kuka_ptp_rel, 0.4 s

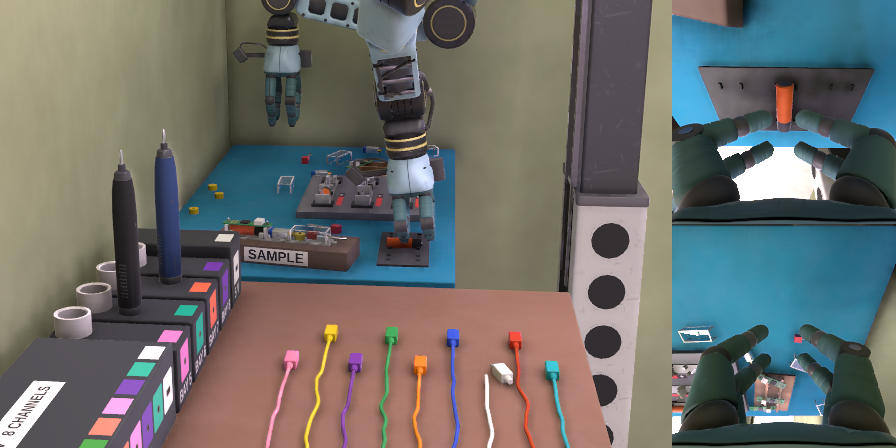R joints 8 2 3 94 1 -103 87, 441 -267 97, 0 -1 -100, 0 -100 1, 31, tips 18 -24 131, 19 24 131, -19 24 131, -19 -23 131. L joints 54 54 -124 118 -140 55 -3, 180 208 12, -14 0 -99, 0 -100 0, 19, tips 19 18 109, 19 -18 109, -19 -18 109, -19 18 109. Torso joints 905. Base. Camera 160 1763 526, 9 -95 -30, -100 -9 0

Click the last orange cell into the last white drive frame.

R: GRIP(31.0)
L: PTP_REL {A1 -0.21, A2 -0.15, A3 0.01, A4 -0.33, A5 -0.10, A6 -0.19, A7 0.02}
L: GRIP(17.0)
L: SET_thumb({thumb_x 0.0, thumb_y -2.1, thumb_z 0.7})
L: SET_index({index_x 0.0, index_y 2.6, index_z -0.1})
L: SET_middle({middle_x 0.0, middle_y 2.6, middle_z -0.1})
L: SET_ring({ring_x 0.0, ring_y -2.5, ring_z 0.0})
